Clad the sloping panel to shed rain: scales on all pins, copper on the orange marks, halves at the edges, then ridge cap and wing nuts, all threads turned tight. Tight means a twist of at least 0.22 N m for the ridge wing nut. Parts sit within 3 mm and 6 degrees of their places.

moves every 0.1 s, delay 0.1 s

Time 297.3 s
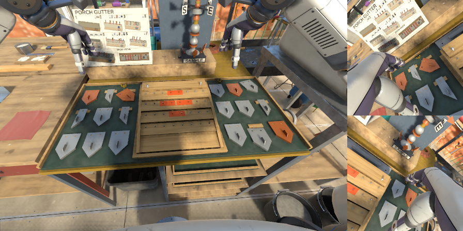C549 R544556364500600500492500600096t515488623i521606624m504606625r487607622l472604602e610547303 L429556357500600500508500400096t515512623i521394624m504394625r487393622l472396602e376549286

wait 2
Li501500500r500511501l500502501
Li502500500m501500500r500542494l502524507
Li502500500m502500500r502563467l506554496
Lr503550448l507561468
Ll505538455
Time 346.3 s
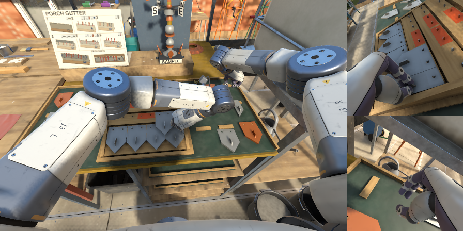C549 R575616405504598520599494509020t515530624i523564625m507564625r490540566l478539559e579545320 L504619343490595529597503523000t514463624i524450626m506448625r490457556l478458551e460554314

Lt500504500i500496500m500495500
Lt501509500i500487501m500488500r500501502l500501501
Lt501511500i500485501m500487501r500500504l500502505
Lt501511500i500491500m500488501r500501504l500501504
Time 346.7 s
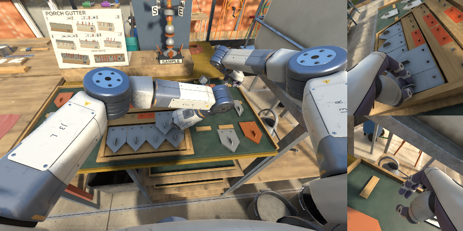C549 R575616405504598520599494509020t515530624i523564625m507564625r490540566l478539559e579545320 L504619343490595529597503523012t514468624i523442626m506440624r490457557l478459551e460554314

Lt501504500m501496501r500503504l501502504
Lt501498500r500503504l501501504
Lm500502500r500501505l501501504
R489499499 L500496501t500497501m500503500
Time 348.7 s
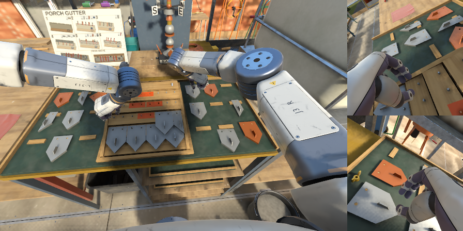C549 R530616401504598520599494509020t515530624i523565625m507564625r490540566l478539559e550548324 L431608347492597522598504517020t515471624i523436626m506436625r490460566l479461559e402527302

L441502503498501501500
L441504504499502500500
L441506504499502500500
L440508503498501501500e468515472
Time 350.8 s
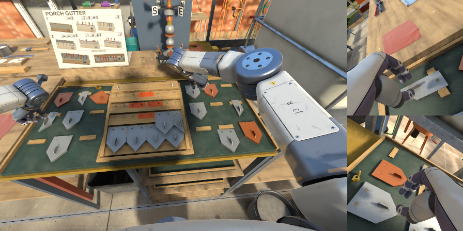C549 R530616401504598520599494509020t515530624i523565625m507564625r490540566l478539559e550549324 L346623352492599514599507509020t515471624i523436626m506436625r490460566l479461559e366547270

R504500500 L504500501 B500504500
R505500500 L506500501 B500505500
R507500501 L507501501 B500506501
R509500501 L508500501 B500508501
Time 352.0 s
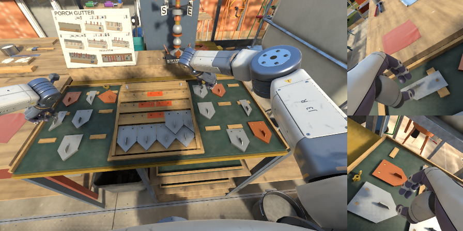C549 R542616402504598520599494509020t515530624i523565625m507564625r490540566l478539559e560547324 L357623353492599515599507509020t515471624i523436626m506436625r490460566l479461559e368546274

R518499500 L518500502 B500516501
R518500501 L518500503 B500516501
R519501502 L518500503 B500516501
R520500502 L519500503 B500517501
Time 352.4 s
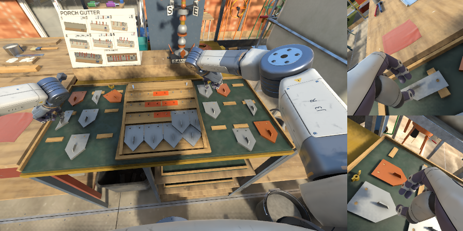C549 R549616402504598520599494509020t515530624i523565625m507564625r490540566l478539559e565546324 L364623354492599515599507509020t515471624i523436626m506436625r490460566l479461559e370546276

R519500501 L519500502 B500517501
R517500500 L518500502e506496508 B500516501
R517500501 L518500502 B500515501
R518500501 L517500502 B500515501
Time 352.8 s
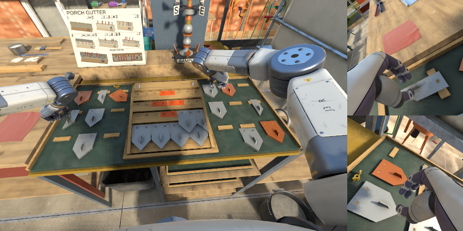C549 R557616402504598520599494509020t515530624i523565625m507564625r490540566l478539559e570546323 L372623355492599515599507509020t515471624i523436626m506436625r490460566l479461559e372546280

R518500501 L517500502500501500500 B500515500
R516500501 L516500502 B500514500
R515500501 L514500502 B500513501
R514500500 L513500502 B500512501
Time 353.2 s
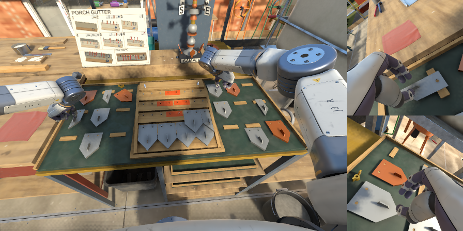C549 R564616403504598520599494509020t515530624i523565625m507564625r490540566l478539559e575545322 L379623356492599515599507508020t515471624i523436626m506436625r490460566l479461559e374545282

R513500500500501500500 L513500502 B500511501
R512500501 L511500501 B500509500
R510500501 L510500501 B500508500
R508500500 L508500501 B500507500
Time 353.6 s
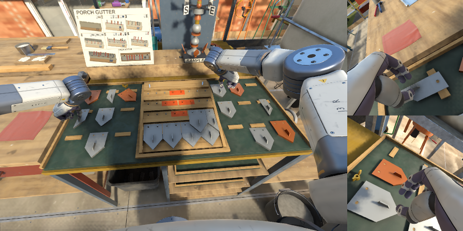C549 R569616403504598520600494508020t515530624i523565625m507564625r490540566l478539559e578545321 L384623357492599515599507508020t515471624i523436626m506436625r490460566l479461559e376545285

R506500500 L507500501 B500506501
R505500500 L505500500 B500504501
R503500500 L503500500 B500502500
R502500500
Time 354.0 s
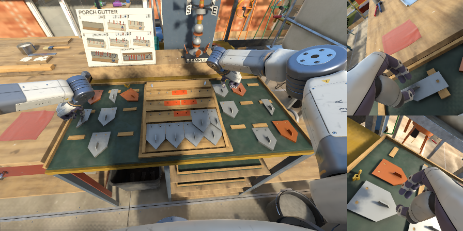C549 R572616403504598519600494508020t515530624i523565625m507564625r490540566l478539559e579545320 L387623357492599515599507508020t515471624i523436626m506436625r490460566l479461559e377545286

hold
hold
hold
hold
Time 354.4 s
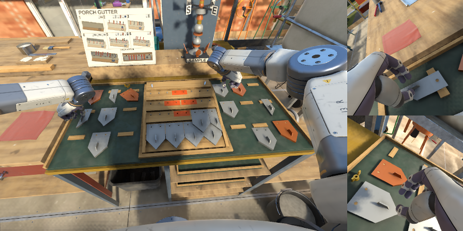C549 R572616403504598520600494508020t515530624i523565625m507564625r490540566l478539559e579545320 L387623357492599515599507508020t515471624i523436626m506436625r490460566l479461559e377545286

R497506512
R495513522501500500500
R495519520
R497520511
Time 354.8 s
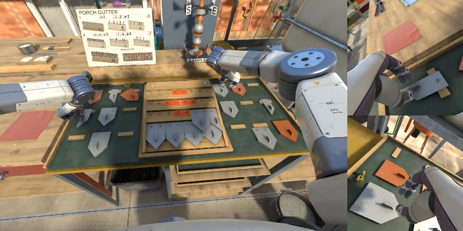C549 R571618407504598520600494508020t515530624i523565625m507564625r490540566l478539559e574549322 L387623357492599515599507508020t515471624i523436626m506436625r490460566l479461559e377545287

R499513503
R500505500
hold
hold
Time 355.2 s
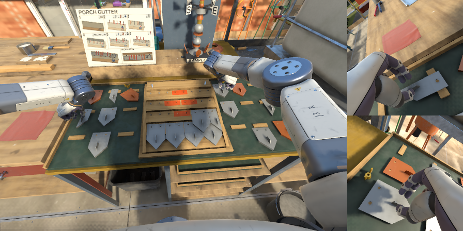C549 R570623410504598520600494508020t515530624i523565625m507564625r490540566l478539559e569553323 L387623357492599515599507508020t515471624i523436626m506436625r490460566l479461559e377545286

hold
hold
R499508501
R498514502499500500500
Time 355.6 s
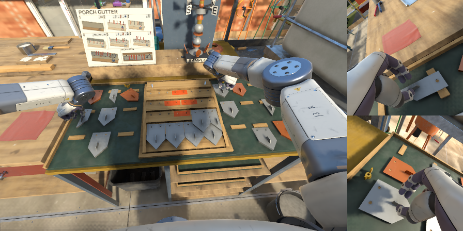C549 R570624410504598520600494508020t515530624i523565625m507564625r490540566l478539559e570553323 L387623357492599515599507508020t515471624i523436626m506436625r490460566l479461559e377545286

R497513501
hold
hold
hold
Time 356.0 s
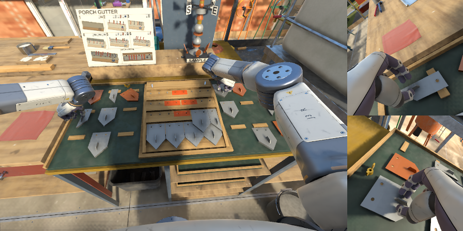C549 R569628410504598519600494508020t515530624i523565625m507564625r490540566l478539559e567557323 L387623357492599515599507508020t515471624i523436626m506436625r490460566l479461559e377545286

R500500500t500505500i500495500m500495500
R500502500
Ri500494500m500495500
Rt500504500i500494500m500495500
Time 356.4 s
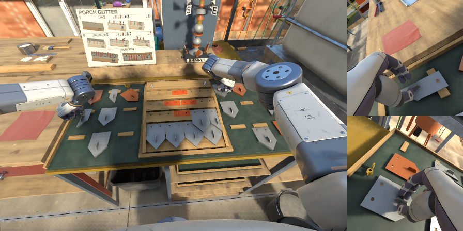C549 R569628410504598519600494508013t515533624i524561626m507561625r490540566l478539559e567557323 L387623357492599515599507508020t515471624i523436626m506436625r490460566l479461559e377545286

R500500500500501500500t500504500i500494500m500495500
Rt500504500i500494500m500495500
Rt500504500i500494500m500495500
Rt500504500i500499499m500495500
